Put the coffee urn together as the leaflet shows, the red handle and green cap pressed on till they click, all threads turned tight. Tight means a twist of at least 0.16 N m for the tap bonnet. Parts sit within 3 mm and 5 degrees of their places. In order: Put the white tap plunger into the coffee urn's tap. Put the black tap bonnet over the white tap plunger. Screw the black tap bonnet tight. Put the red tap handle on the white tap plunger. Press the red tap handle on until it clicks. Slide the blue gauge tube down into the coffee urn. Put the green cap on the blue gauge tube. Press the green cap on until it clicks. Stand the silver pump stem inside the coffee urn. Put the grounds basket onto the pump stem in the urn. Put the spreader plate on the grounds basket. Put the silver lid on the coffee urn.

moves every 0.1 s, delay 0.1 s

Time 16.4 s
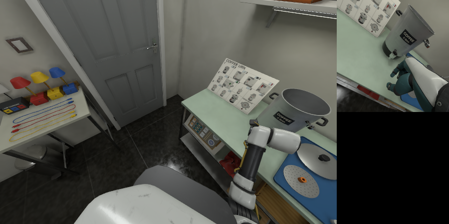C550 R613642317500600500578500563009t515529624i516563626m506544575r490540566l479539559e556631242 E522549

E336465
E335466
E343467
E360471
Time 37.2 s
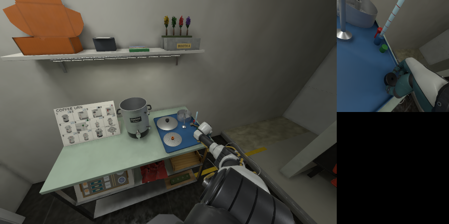C535 R575684413501600500553500585022t515521624i515572625m506544570r490540563l479540556e565611313 E454535

Rm500500497r500500497l500500498
hold
R497493498m500500497r500501497l500501498
R494486498
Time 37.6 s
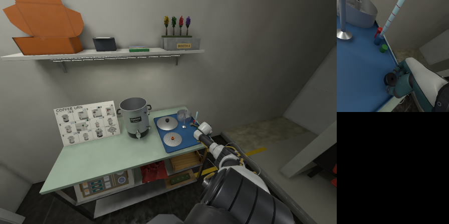C535 R575683413501600500553500585022t515521624i515572625m506544566r490540559l479540554e565611313 E454535

R483480496
R468479494m500501498r500501499l500501499
R453479492500499501500
R444480491
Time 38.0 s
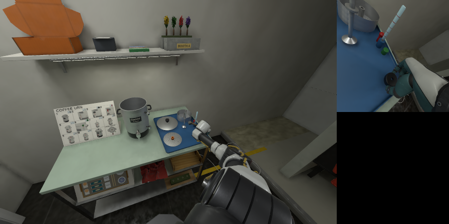C535 R571679412501600500553500584022t515521624i515572625m506544564r490541557l478541552e569609312 E454535

R440479490r499501499
R438478491
R439478491
R439477491500499500500
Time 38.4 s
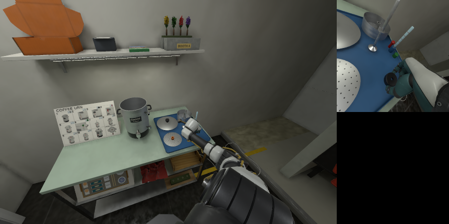C535 R548671409500600500553500585022t515521624i515572625m506545563r490542556l478541551e565614311 E454535

R440476491
R440476491
R441476491499499500500
R441476491
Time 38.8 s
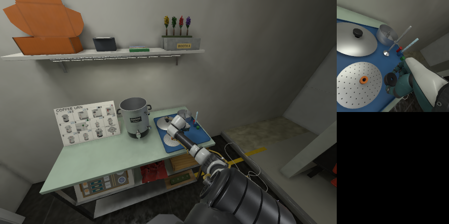C535 R525662406500600500552500585022t515521624i515572625m506545563r490543556l478541551e550621312 E454535

R441476492
R440477492500498500500
R440478493
R440479493500498500500
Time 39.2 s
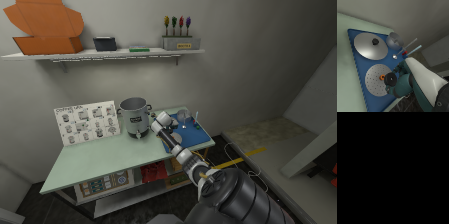C535 R503654403500600500551500586022t515521624i515572625m506545563r490543556l478541551e529624312 E454535

R440480493500498499500
R439482492
R438484492500498500500
R438486492500498501500
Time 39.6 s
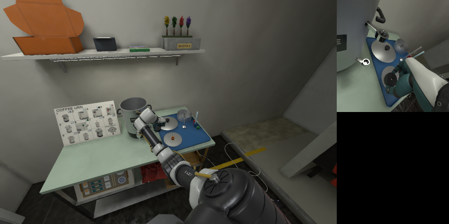C535 R480647400501600500549500587022t515521624i515572625m506545563r490543556l478541551e507620311 E454535

R439488493500498500500
R441491494500498500500
R449495494
R462499495501498500500
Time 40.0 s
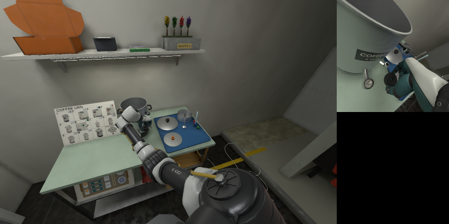C535 R456643398501600499547500588022t515521624i515572625m506545563r490543556l478541551e488611310 E454535

R477501496
R490500498
R497499498500500501500
hold
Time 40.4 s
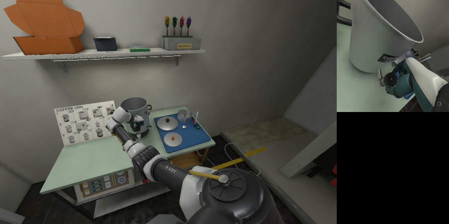C535 R446643397502600500545500589022t515521624i515572625m506545563r490543556l478541551e481605310 E454535

hold
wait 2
R501498499
hold
hold
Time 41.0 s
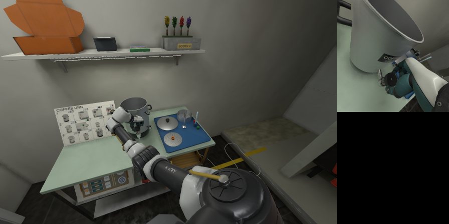C535 R446643397501600499545500589022t515521624i515572625m506545563r490543556l478541551e481605310 E454535

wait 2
R501500499501500500500
R501502499501500501500
R501504498502500502500
R501505498
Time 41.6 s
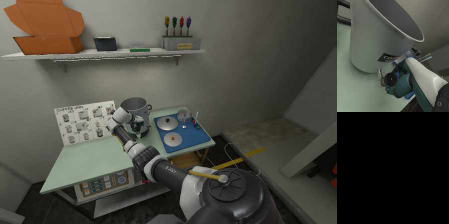C535 R446644397500600500545500589022t515521624i515572625m506545563r490543556l478541551e482606309 E454535

R501505498
R500504499
R500505499
R500505498
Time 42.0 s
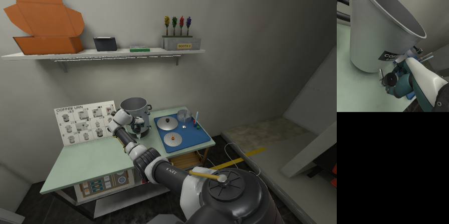C535 R446647397499600501545499589022t515521624i515572625m506545563r490543556l478541551e482608309 E454535

R500505498
R500504498
R500505499
R500504499
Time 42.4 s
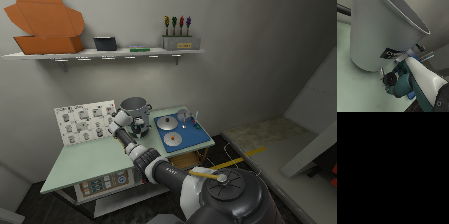C535 R446649397499600501545499589022t515521624i515572625m506545563r490543556l478541551e483608309 E454535

R501505499
R501504498
R501505498
R500504498
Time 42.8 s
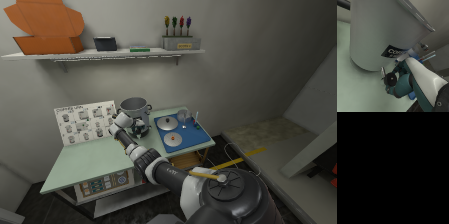C535 R446652397499600501545499589022t515521624i515572625m506545563r490543556l478541551e483608308 E454535

R500504499
R500504499
hold
R500498498
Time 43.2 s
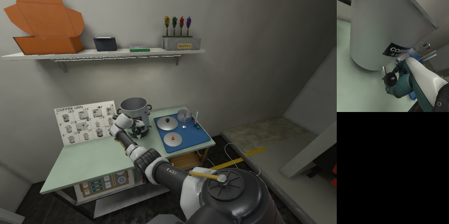C535 R446654397499600502545499589022t515521624i515572625m506545563r490543556l478541551e483608309 E454535

hold
hold
hold
hold
hold
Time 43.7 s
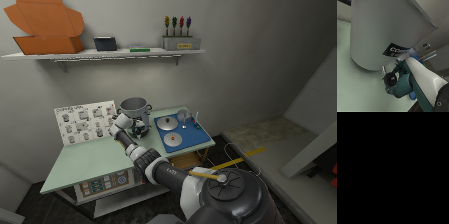C535 R446654397499600501545499589022t515521625i515572626m506545563r490542557l478541552e483608308 E454535

Rt501508499i501492499m500500501r500500501l500500501
Rt500498500i500502500m500500502
Rt499495500i500505500m500500503r500499502l500499502
Rt494496500i505503500r500499502
Rt487500500i513499500m500500502r500499502l501499502
Rt482506500i517494500m500500502r500500502
Rt485508500i515492500l501500502
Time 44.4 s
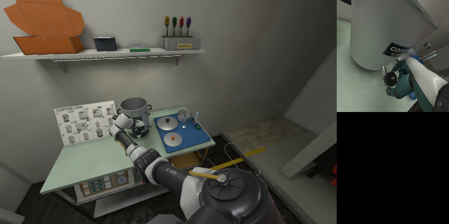C535 R446654397499600501545499589028t511517625i518576626m506545566r490541559l478541553e483608308 E454535

Rt493509500i506492500r500500501
Rt503511500i499491499m500500501r500500501
Rt507512500i494489498
Rt509507500i494491498m500500501r500500501
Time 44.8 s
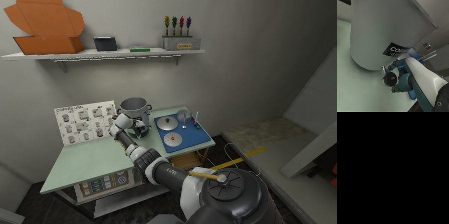C535 R446654397499600501545499589013t496528625i535567626m506545568r490541561l479540555e483608308 E454535

Ri494492498
Rt509505500i493492498l500500501
Rt511505499i492493497m500500501
Rt512505499i491493497
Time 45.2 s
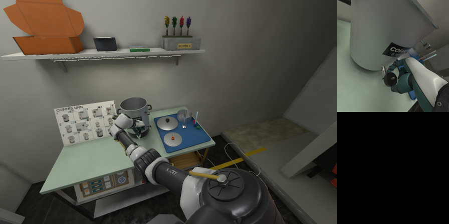C535 R446654397499600501545499589014t499527625i532567626m506545569r490541562l478540556e483608308 E454535

Rt513506498i490493497
Rt513507498i490492498
Rt513509498i492491498
Rt510510498i495490498
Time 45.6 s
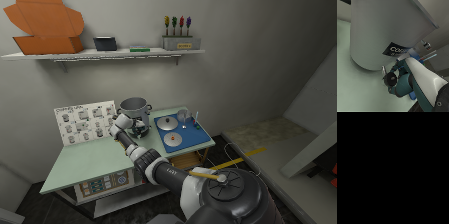C535 R446654397499600501545499589020t507523625i522572626m506545569r490541562l478540556e483609308 E454535

Rt505500500i497499500
Rt503497500i498502500
Rt502496500i499504500
Rt499497500i502503500
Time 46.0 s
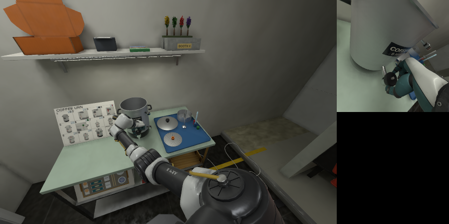C535 R446654397499600501545499589024t515520625i514574626m506545569r490541562l478540556e483609308 E454535

Rt490499500i510500500
R501498499t482504500i517496500
Rt481508500i518492500
Rt488509500i511492500
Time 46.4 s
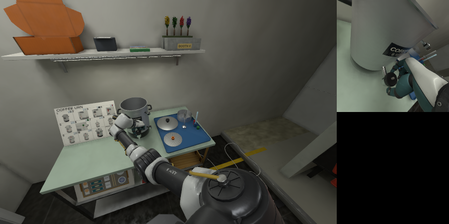C535 R446654397499600501545499589027t506518625i524575626m506545569r490541562l478540556e483608308 E454535

Rt498510500i502491499r500500501
Rt505511500i495489498
Rt508511500i494489498
Rt509507500i495492498
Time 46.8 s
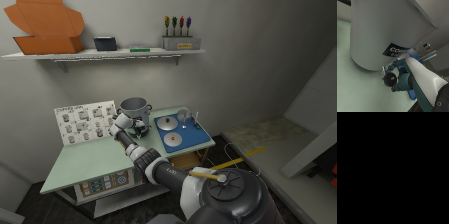C535 R446654397499600501545499589012t496528625i534566625m506545569r490541563l478540557e483608308 E454535

Rt509505500i494493498
Rt510505500i492494498
Rt512505499i491494498
Rt513506499i491494498
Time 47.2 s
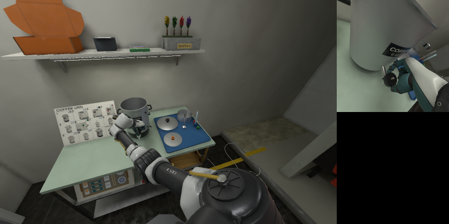C535 R446654397499600501545499589014t500527625i531567626m506545569r490541563l478540557e483608308 E454535

Rt514507498i491493498
Rt513509498i491492498
Rt512510498i493491498
hold
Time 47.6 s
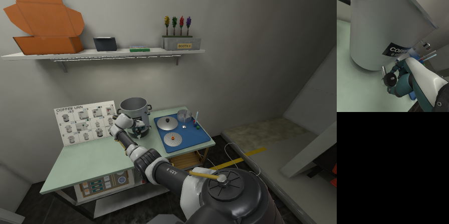C535 R446654397499600501545499589022t511521625i519572626m506545569r490541563l478540557e483609308 E454535

Rt504500499i498502500
Rt502497499i499505500
Rt500497499
Rt493498500i506502500
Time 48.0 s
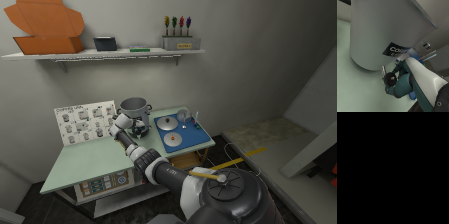C535 R446654397499600502545499589026t517519625i514574626m506545569r490541563l478540557e483608308 E454535

Rt485502500i514498500
Rt481507500i519493500
Rt485509500i515491500
Rt494509500i506491499
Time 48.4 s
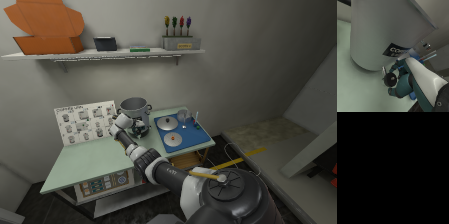C535 R446654397499600501545499589025t502519625i528574626m506545569r490541563l478540557e483608308 E454535

Rt503511500i497490499
Rt507511500i493490498
Rt509507500
Ri494492498
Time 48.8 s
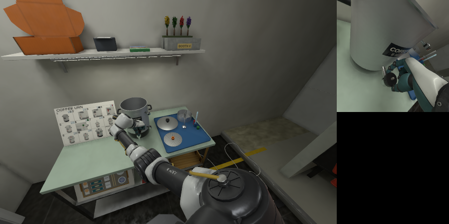C535 R446654397499600501545499589011t497529625i534566626m506545569r490541563l478540557e483608308 E454535

Rt510505500i494493498
Rt511505499i492494497
Rt512505499i491494498
Rt513506498i490493498
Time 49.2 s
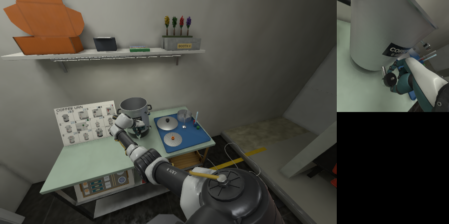C535 R446654397499600501545499589016t501526625i530568626m506545569r490541563l478540557e483608308 E454535

Rt513508498i491492498
Rt512510498i492491498
Rt509511498
Rt505500500i497501500
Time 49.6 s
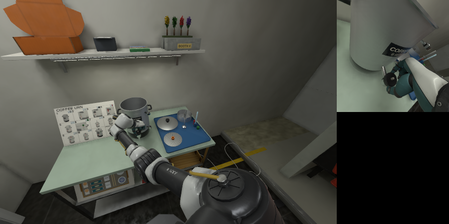C535 R446654397499600501545499589022t513521625i517572626m506545569r490541563l478540557e483608308 E454535

Rt502497499i498504500
Rt502496499i499505500
Rt496497500i503503500
Rt487500500i511500500
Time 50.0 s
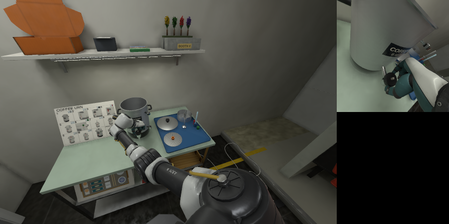C535 R446654397499600501545499589027t517518624i514576626m506545569r490541563l478540557e483608308 E454535

Rt481505500i518495500
Rt482509500i518492500
Rt490509500i509491500
Rt500510500i500490499
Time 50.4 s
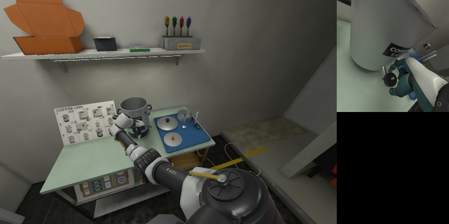C535 R446654397499600501545499589023t498521625i532572626m506545569r490541563l478540557e483608308 E454535

Rt506512500i494489498
Rt508511500i494489498
Rt509506500i494492498
Rt510505500i493492498
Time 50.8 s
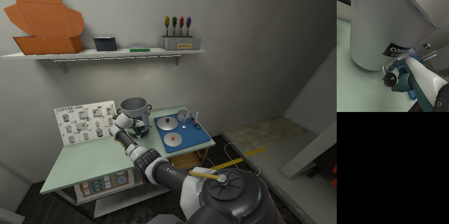C535 R446654397499600501545499589012t496529625i534566626m506545569r490541563l478540557e483608308 E454535

Rt511505499i492493497
Rt512505499i491493497
Rt513506499i490493498
Rt513507499i490492498
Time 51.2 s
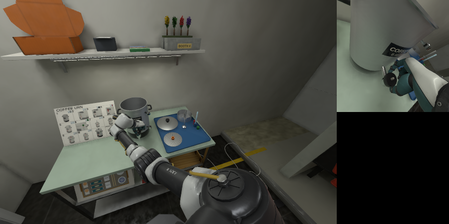C535 R446654397499600501545499589018t503524625i526570626m506545569r490541563l478540557e483608308 E454535

Rt513509498i492491498
Rt511510498i494490498
hold
Rt503498499i498502500
